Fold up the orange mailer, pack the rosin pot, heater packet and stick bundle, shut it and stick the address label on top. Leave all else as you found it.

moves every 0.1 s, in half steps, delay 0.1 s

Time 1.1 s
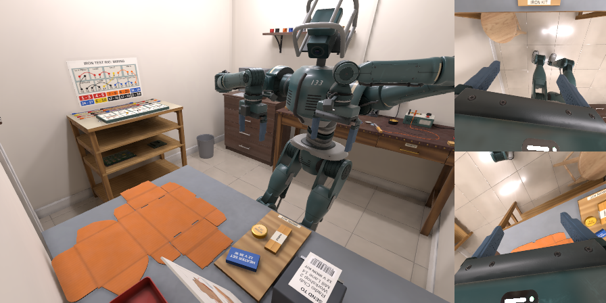C526 R520579455500600500556500417110e494539523 L581569415501600500444500583110e653514395

hold
B504498502
B513494506
B526489511
B538484516
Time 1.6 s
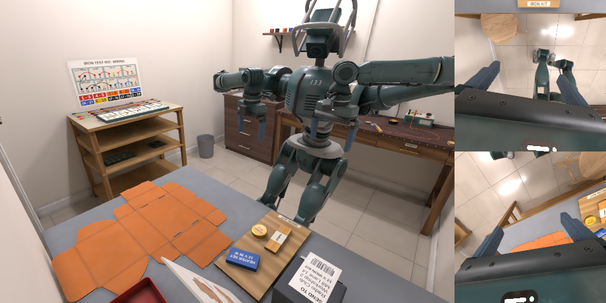C526 R516578453499600500557500418110e488539520 L578569414501600500443500582110e649514394

B549479521
B556476524
B559475525
B558476525
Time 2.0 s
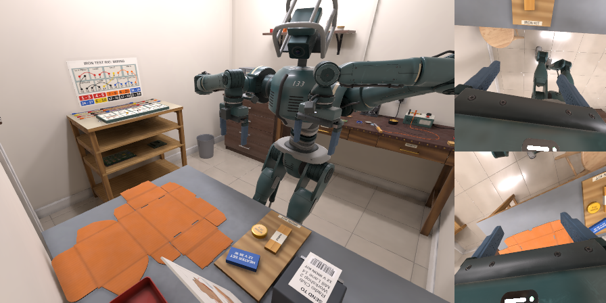C526 R496579442500600500562500422110e464539507 L560569407501600500438500578110e633514393

B554478523
B546481520
B537484516
B524489511
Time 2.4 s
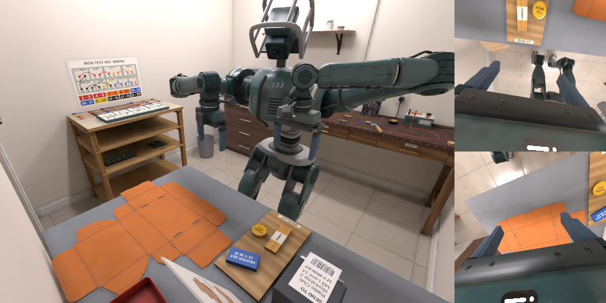C526 R479579431500600500567500426110e444539494 L545570400501600500433500574110e619514390

B512495506
hold
hold
B501499500
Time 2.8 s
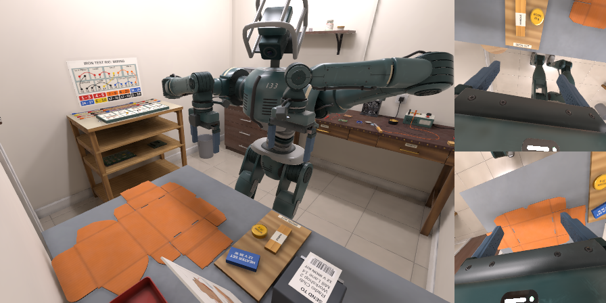C526 R478579429500600500568500426110e441539492 L544569399501600500432500574110e617514389

B503498501
B505498502
B505498502
B506498502
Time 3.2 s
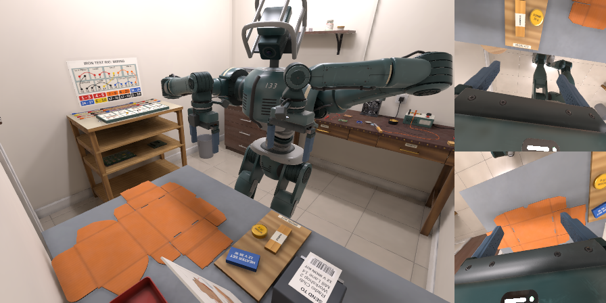C526 R476579428500600500568500427110e439539491 L542569398501600500432500573110e616514389

B506497503
B507497503
B507496503
B508496503
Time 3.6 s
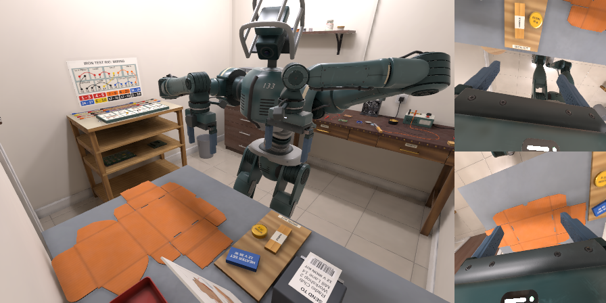C526 R474579427500600500568500427110e436539489 L540569397501600500431500573110e614514389

B509496504
B509496504
B509496504
B510496504
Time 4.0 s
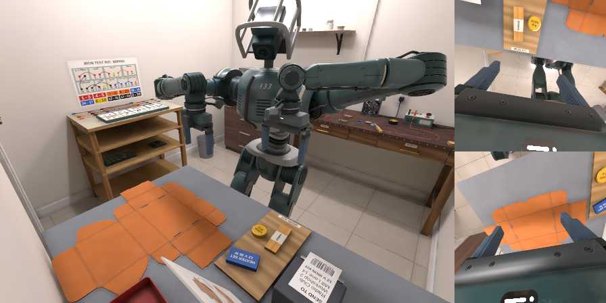C526 R471579425500600500569500428110e433539487 L538569396501600500431500572110e612514388

B510496505
B510496505
B510496505
B510495504
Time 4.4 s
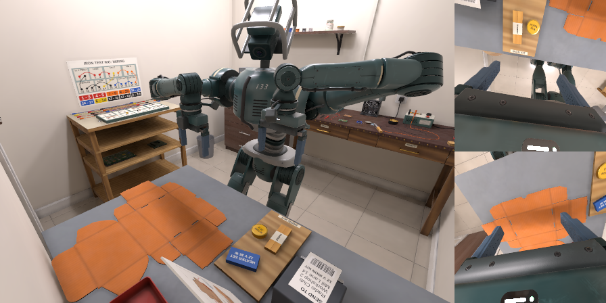C526 R468579422500600500570500429110e429539483 L535569394501600500430500571110e609514387

B510495504
B510495504
B510496504
B510496504
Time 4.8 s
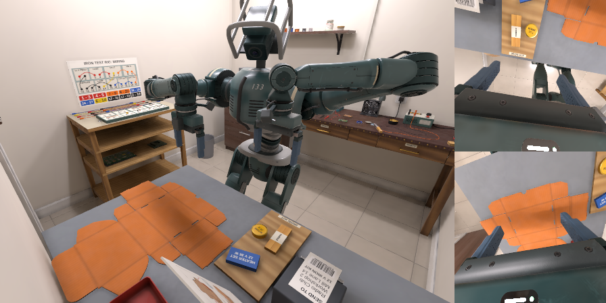C526 R464579419500600500571500430110e424539480 L532569392501600500429500570110e606514387

B509496504
B509496504
B508497504
B507497503
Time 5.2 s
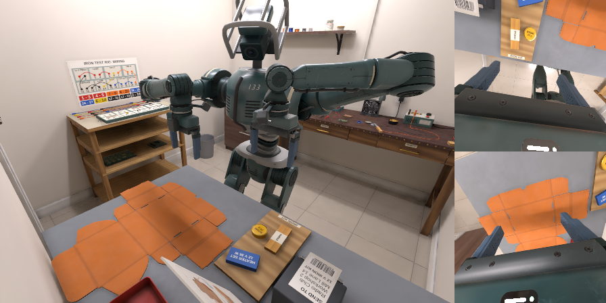C526 R461579417500600500572500431110e421539477 L529569391501600500428500569110e603514386

B507497503
B506497503
B506497503
B505498502
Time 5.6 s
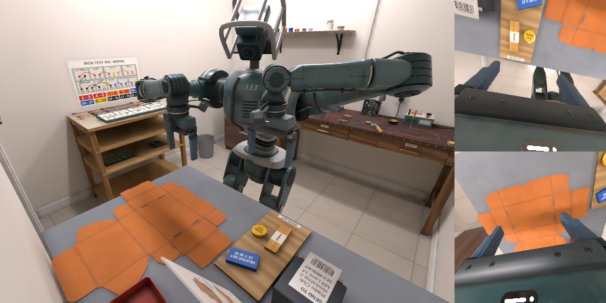C526 R459579415500600500572500431110e418539476 L527569389501600500427500569110e602514386

B504498501
B503499501
hold
hold
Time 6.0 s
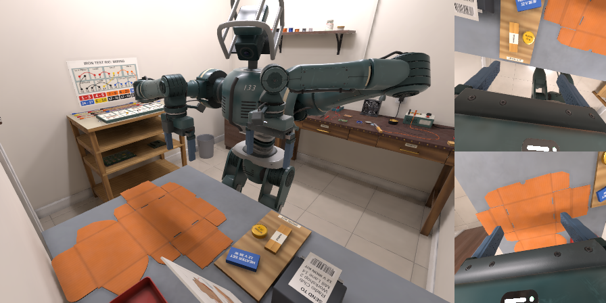C526 R458579414500600500573500431110e417539474 L526569389501600500427500568110e601514385

hold
hold
hold
hold
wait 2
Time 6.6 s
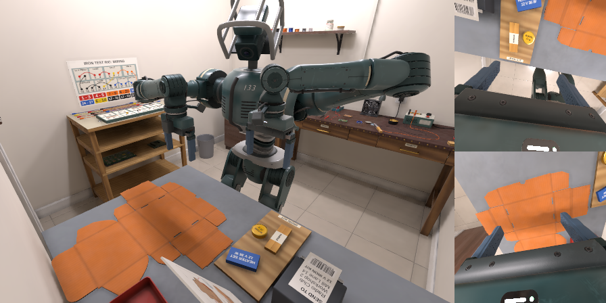C526 R458579414500600500573500431110e417539475 L526569389501600500427500568110e601514385

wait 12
R499520508498520500460 L500500500500500500460
R500542518498542500460 L500500500500500500460
R499556526498556500460 L500500500500500500460
R497560528496562500460 L500500500500500500460
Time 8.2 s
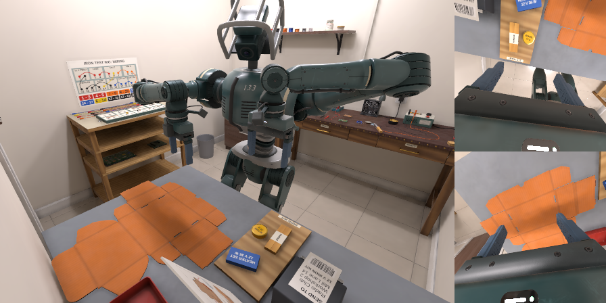C526 R458586418500600499553499415087e415542477 L526569389501600500427500568088e601514385

R497564528496564500463 L500500500500500500460
R499564528496566500500 L500500500500500500460
R499562528496564500500 L500500500500500500460
R499562528496564500500 L500500500500500500460
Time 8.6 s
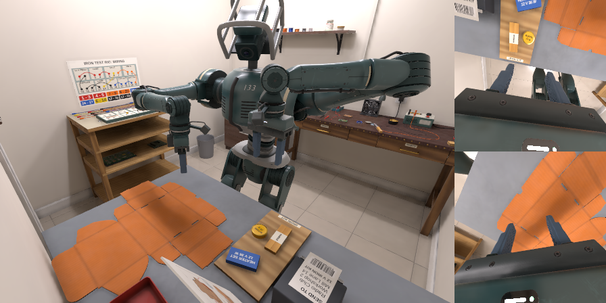C526 R458599424498600496509496400051e411550483 L526569389501600500427500568052e601514385

R497562528496564500500 L500500500500500500460
R497562528496566500500 L500500500500500500460
R497564528496566500500 L500500500500500500466
R497562528496564500500
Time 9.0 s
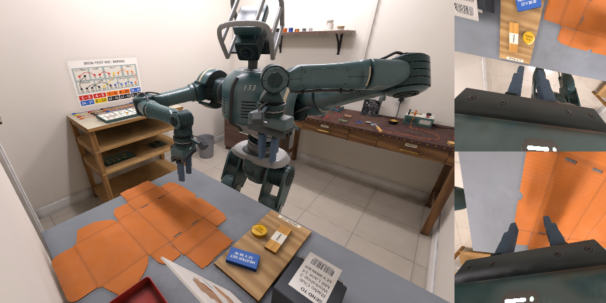C526 R457613429496600494463493407050e409558488 L526569389501600500427500568016e601514385

R499558526496560500500
R499550522496552500500
R498530514498530500500
hold
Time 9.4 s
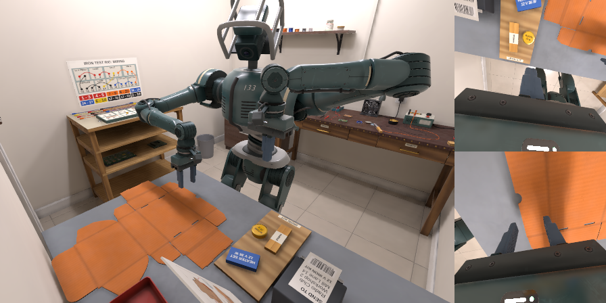C526 R457623434494600494433491426050e409564492 L526569389501600500427500568000e601514385

hold
R500500500500500500500
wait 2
L500500498
L501498492502496502500
L502498484503492506500
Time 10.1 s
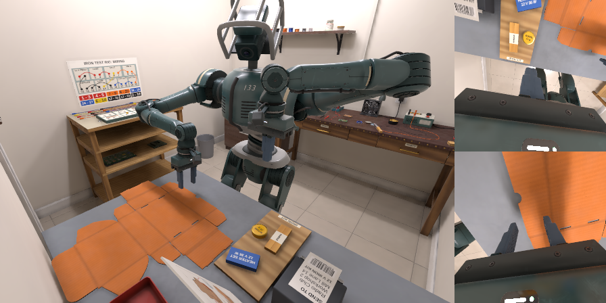C526 R457623434494600494433491427050e409564492 L526569388500600501426500568000e601514385

L503498474505488509500e522522503
L506498464507484513500e527526507
L509498459508480515500e533536508
L509500453512478518500e537546508
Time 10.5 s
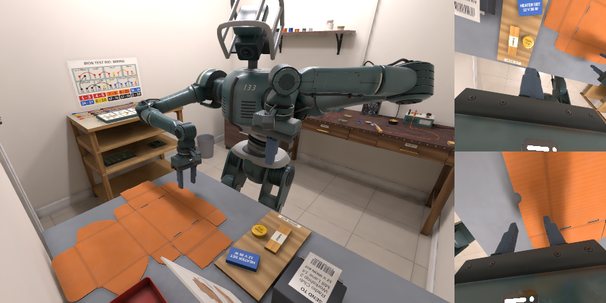C526 R457623434494600493433491427050e409564492 L528569382491599505420490559000e607520386

L512506447514476520500e534560506
L513512441516474522500e534572506
L513522441519474524500e528580505
L511534443523476525500e522590505
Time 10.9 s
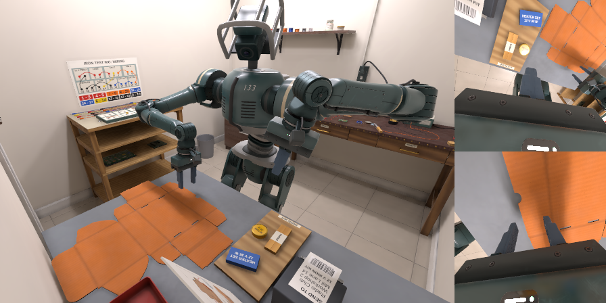C526 R457623434494600494433491427050e409564492 L530571370473595514414469541000e613535388

Re500500500 L504546446525478525500e510594501
L494556451527480525500e496598498
L481568459529484526500e481604494
L463576472529490524500e463610490
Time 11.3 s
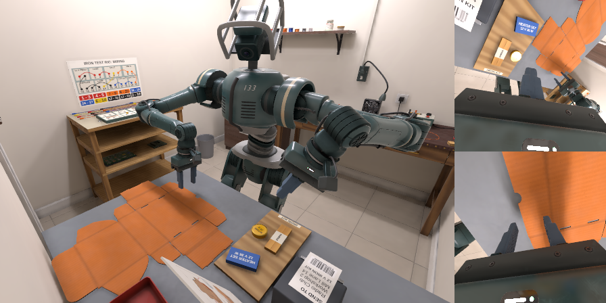C526 R457623434494600494433491427050e409564492 L528583360453584528418447521000e613556387

L444582483530496522500e447604488
R500500500 L424584497530500520500
L404582511528506517500
L388576527527512513500e402578481
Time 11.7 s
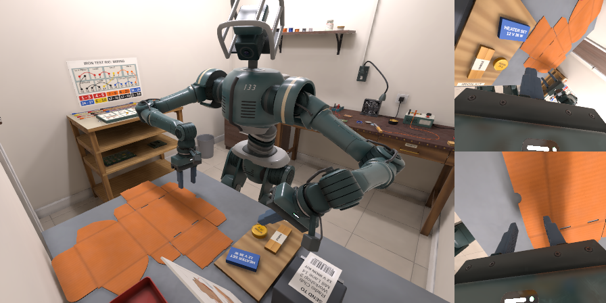C526 R457623434494600494433491427050e409564492 L513599359442568545427432508000e599577384

L374568542523518511500e390562479
L369556553517522508500e385546483
L368544565513526506500e379532486
L368534575508528503500e374518490
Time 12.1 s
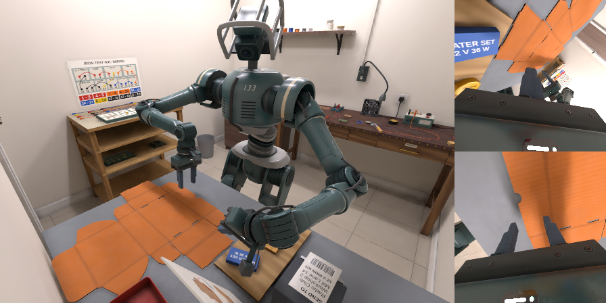C526 R457623434494600494433491427050e409564492 L486611369448556564432427509000e574588380

L374524580502530500500e376506494
L386516579498530498500e381494498
L398510579494530495500e387484503
L411506572491528495500e396476508
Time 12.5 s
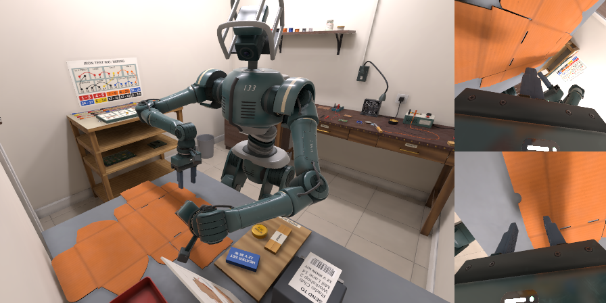C526 R457623434494600494433491427050e409564492 L462615386464557574435428524000e549587380

L424502568486526496500e408472510
L435500559486524496500e420470513
L446498550486520496500e430470514
L457498541486516496500e442472513
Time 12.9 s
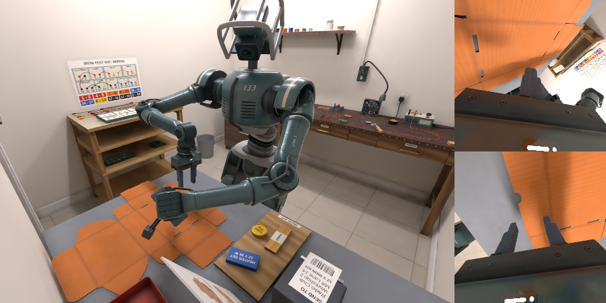C526 R457623434494600494433491427050e409564492 L447615399480565573439433542000e530581382

L466496532486514498500e454476513
L475496523490512499500e463478510
L482498516492508499500
L491500509
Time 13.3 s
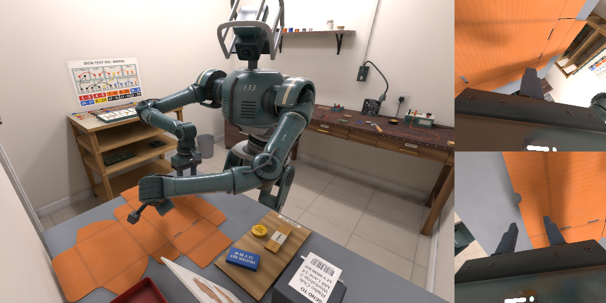C526 R457623434494600494433491427050e409564492 L442615404487571569442438552000e522576385

L496498504498502500500
L500500500
hold
hold
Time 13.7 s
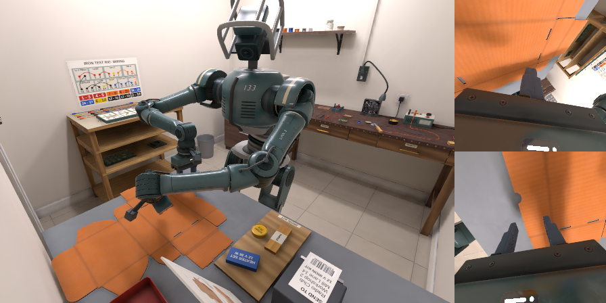C526 R457623434494600494433491427050e409564492 L441615405488571569442438554000e521576385

R498520498 L495526506
R496540496 L492552513
R496546498 L490566517500498498500
R498538498 L490564513
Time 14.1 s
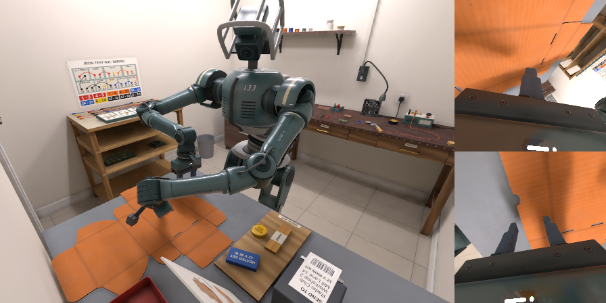C526 R456629434494600494433491427050e410567492 L440623407487571569442438553000e520579388

R500532498 L495554509
R500528498 L500542504
R500516500 L500528500
hold
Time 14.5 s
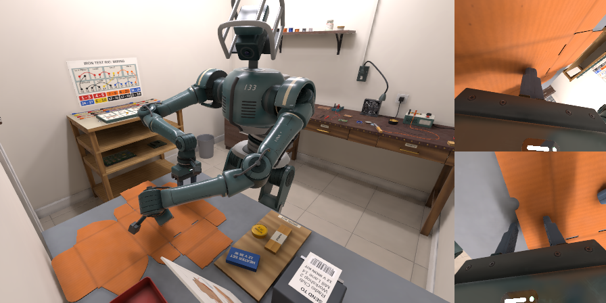C526 R456633433494600494433491427049e410569492 L439629408486571569442437552000e518580391

hold
R494508495 L504522502
R491504491 L506518505
R486502484500500500500 L505518507
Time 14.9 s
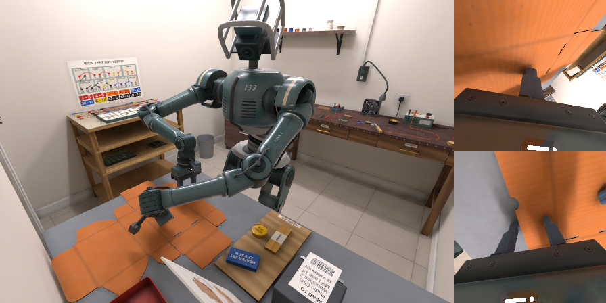C526 R456633433495600495433493426051e410569492 L439629408486571569442437552000e518581390

R480502480500500498500
R486496484509500491500
R485488486514502485500
R485486486518502484500
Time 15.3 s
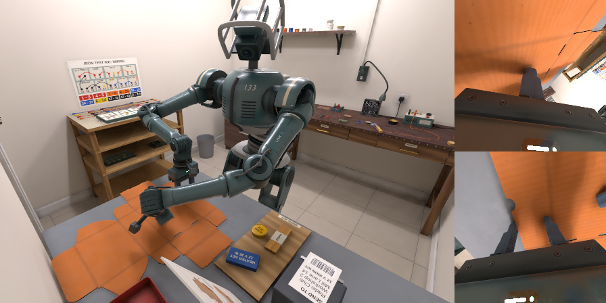C526 R455632432502600503433504426052e411569491 L439629408485571569442438553000e519581390

R486484484518502482500
R486482484518500482500
R486480482518500482500
R482478480518502482500
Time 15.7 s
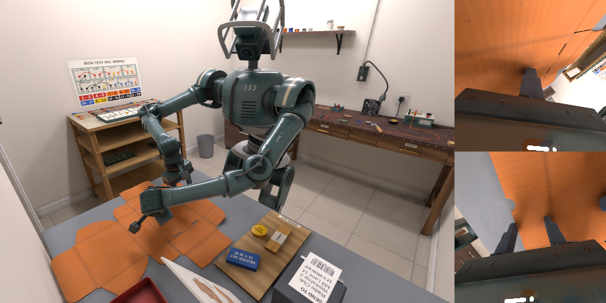C526 R454629431517597519435525428052e413568487 L439629408485571569442438553000e519581390

R484478480514502485500
R489486487498502500500
R496498496482502516500
R502502502473502523500
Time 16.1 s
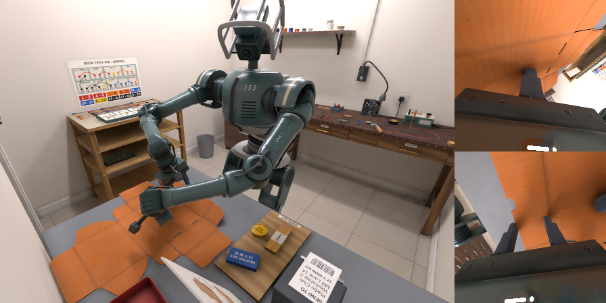C526 R453627430519596521435528429050e413567486 L439629408485571569442437552000e519581390

R507504509473502525500
R511504513473500523500
R511502511475500521500
R507500507486500513500
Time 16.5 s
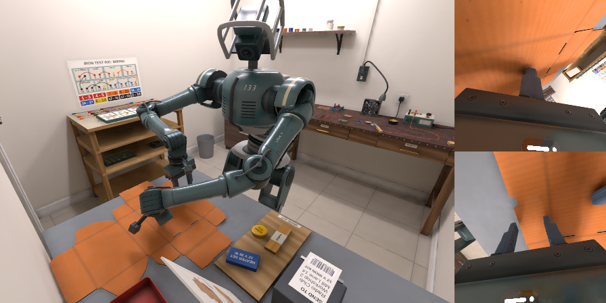C526 R455628432502600502432503426050e410566491 L439629408486571569442437552000e519581390

hold
R498502500500500500500
hold
R498504500498500502500
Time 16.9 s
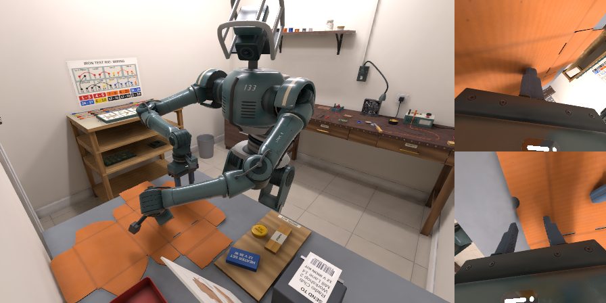C526 R455628433500600500432500426050e410566491 L439629408486571569442437552000e519581390

R498512500491500509500
R498522500482500518500
R495516493478498520500
R487504486476498519500
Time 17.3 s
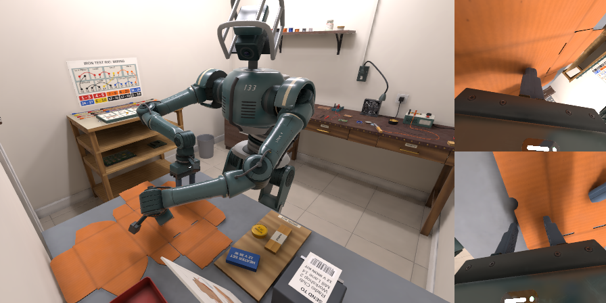C526 R455631432490599489434485427050e410567492 L439629408486571569442437552000e519581390

R487486486475500521500
R485472488473502525500
R482460482473502525500
R474456477473502523500
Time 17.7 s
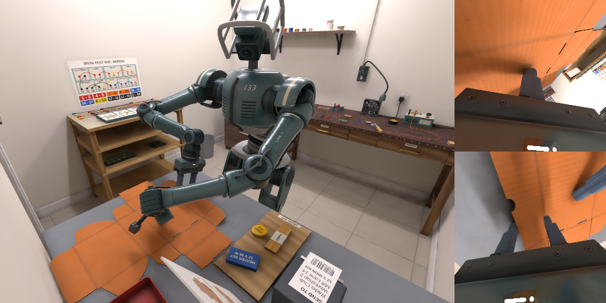C526 R454626431475593472438463431051e409566492 L439629408485571569442437552000e519581390

R466456466480502518500
R458460459486502513500
R455468453491500509500
R455478453493500507500
